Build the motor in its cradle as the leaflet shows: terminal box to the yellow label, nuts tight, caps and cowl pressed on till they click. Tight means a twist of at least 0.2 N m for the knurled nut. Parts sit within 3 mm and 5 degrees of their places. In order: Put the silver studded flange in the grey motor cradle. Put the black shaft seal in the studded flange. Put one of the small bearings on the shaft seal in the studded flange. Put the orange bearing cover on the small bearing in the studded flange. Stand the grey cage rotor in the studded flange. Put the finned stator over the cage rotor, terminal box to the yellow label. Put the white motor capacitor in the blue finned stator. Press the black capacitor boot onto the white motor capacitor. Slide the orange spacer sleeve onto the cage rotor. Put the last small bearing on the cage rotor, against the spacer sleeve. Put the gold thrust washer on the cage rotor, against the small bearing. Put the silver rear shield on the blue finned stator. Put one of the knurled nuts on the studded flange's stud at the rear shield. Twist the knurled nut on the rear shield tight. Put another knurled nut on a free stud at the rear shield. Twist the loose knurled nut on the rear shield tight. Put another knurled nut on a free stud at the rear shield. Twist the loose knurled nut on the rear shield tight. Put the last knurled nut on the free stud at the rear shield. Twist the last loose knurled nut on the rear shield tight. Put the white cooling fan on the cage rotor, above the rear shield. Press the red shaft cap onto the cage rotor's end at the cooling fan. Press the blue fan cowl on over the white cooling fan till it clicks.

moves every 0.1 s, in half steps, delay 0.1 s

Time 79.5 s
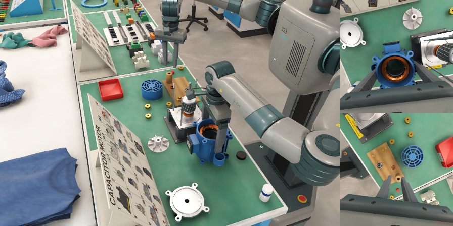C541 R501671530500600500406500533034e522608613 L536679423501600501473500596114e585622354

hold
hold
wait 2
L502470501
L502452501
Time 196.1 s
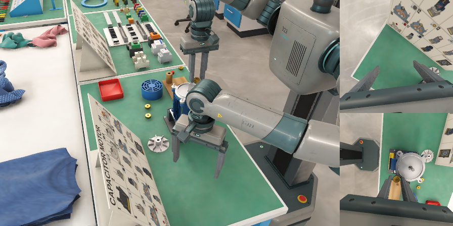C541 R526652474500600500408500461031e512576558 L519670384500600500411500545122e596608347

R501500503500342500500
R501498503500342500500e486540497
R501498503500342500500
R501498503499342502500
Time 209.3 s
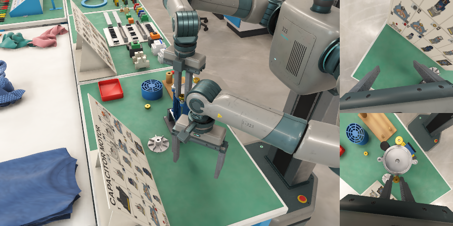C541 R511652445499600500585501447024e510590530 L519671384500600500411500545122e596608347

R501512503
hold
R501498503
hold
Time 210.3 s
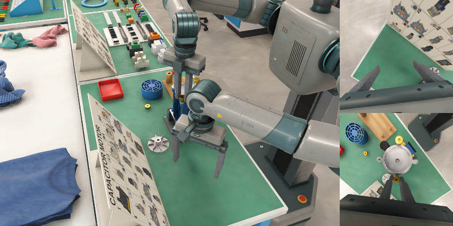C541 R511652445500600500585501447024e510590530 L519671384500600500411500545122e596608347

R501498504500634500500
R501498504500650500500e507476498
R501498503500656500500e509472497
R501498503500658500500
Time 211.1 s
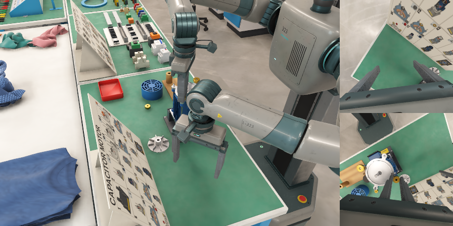C541 R511652445500600500460500408024e512583531 L519671384500600500411500545122e596608347

R501498504500660500500e515464492
R501498504502662501500
R501498504502664501500e521460488
R501498504502666501500
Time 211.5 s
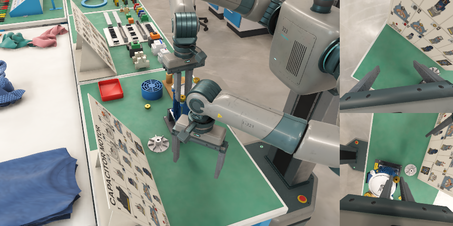C541 R511652445500600500404500471024e514577531 L519671384500600500411500545122e596608347

R501498504500666500500e523456487
R501498504500666500500
R501498504500666500500e528454484
R501498504500666500500
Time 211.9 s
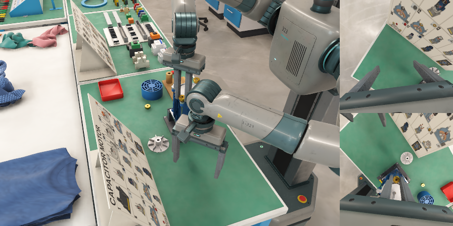C541 R511652445500600500417500556024e518570529 L519670384500600500411500545122e596608347

R501498504502666501500e535452478
R501498504502666501500
R501498504502666501500e539452471
R501498504502668501500
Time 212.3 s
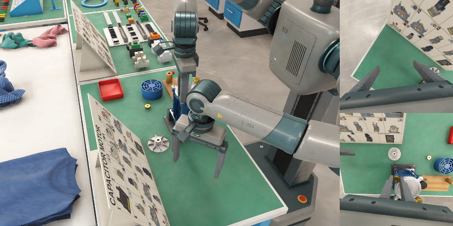C541 R511652445500600500492500600024e523562527 L519671384500600500411500545122e596608347

R501498504502668501500e547450467
R501498504502666501500
R501498504501640503500
R501498504501592503500
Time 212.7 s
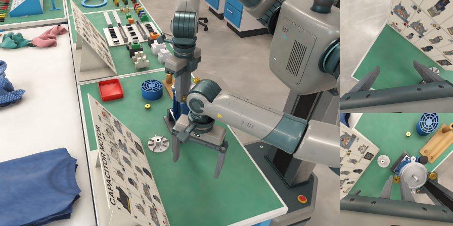C541 R511652445501600500573499568024e530554523 L519671384500600500411500545122e596608347

hold
hold
hold
hold
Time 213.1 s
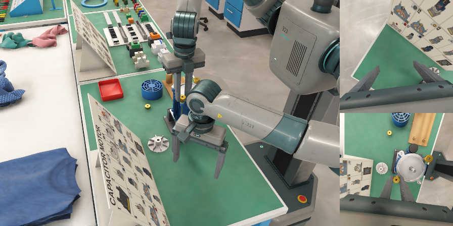C541 R511652445500600500594500535024e533551521 L519671384500600500411500545122e596608347

hold
R501498504500450500514e468534515
R501498504500400500508
R501498503500360500500
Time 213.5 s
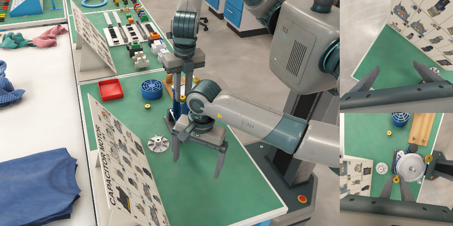C541 R511652445500600500592500538037e533551521 L519671384500600500411500545122e596608347

R499498502500344500500e447562525
R502498501500338500500
R502498501500336500500e459556516
R503498503500334500500
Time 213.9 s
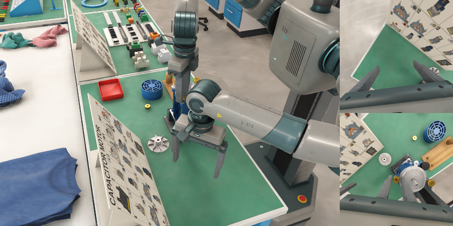C541 R511652445500600501538500592032e524560526 L519671384500600500411500545122e596608347

R501498504500334500500e466554512
R501500504500334500500
R501498503500336500500e472552508
R501498503500336500500
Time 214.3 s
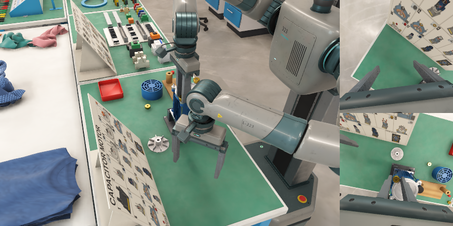C541 R511652445500600500452500588032e519568529 L519671384500600500411500545122e596608347

R501498503500334500500e478546503
R501498503500334500500
R501498503500334500500e481546500
R501498503500338500500
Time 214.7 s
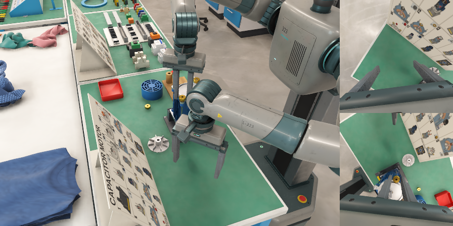C541 R511652445500600500402500518032e515575530 L519671384500600500411500545122e596608347

R501498503500340500500e484542497
R503500503500342500500
R501498503500342500500e489536496
R503500503500346500500
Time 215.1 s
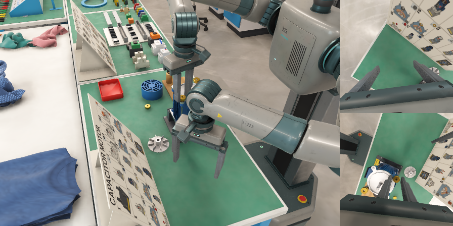C541 R511652445500600500423500436032e512582531 L519671384500600500411500545122e596608347

R501498503500350500500e493526496
R501498503500352500500e495518496
R501496503500348500500
R501498503500346500500e495522496
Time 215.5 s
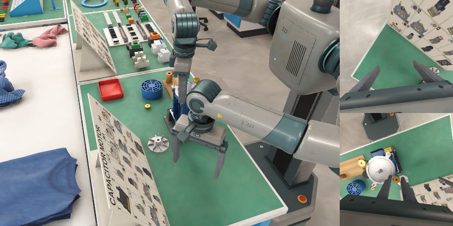C541 R511652445500600500495500400032e511586531 L519671384500600500411500545122e596608347

R501498503498344499500
R501498503500342500500e494528494
R501498503500342500500
R501498503500356500500e496524494
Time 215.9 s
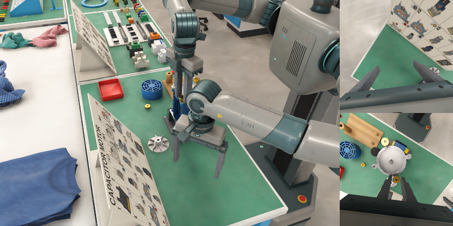C541 R511652445500600500571500429032e510590530 L519671384500600500411500545122e596608347

R503500503500400500500
R501498503498444499500
hold
hold
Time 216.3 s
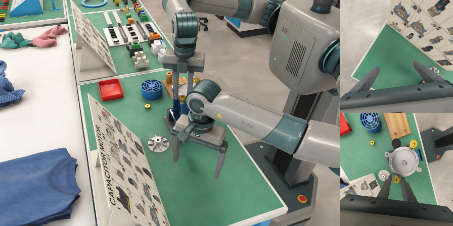C541 R511652445500600500599500484032e509592530 L519671384500600500411500545122e596608347

R501498503500498500500
hold
hold
R501498503500548500488
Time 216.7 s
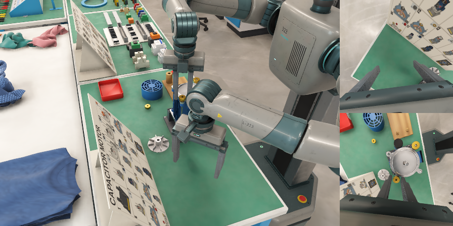C541 R511652445500600500599500487032e509592530 L519671384500600500411500545122e596608347

R501498503500596500500e503488499
R501498503500634500500
R501498503500650500500e506474500
R501498503500656500495
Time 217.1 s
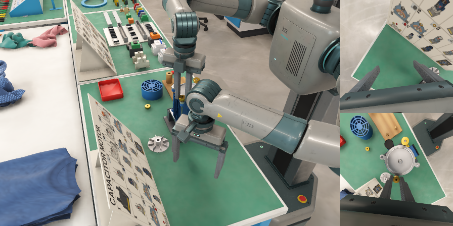C541 R511652445500600500588500452024e509591530 L519670384500600500411500545122e596608347

R501498503500658500500
R501498504500658500500e509472499
R501498504500658500500
R501498504502658501500e512466496
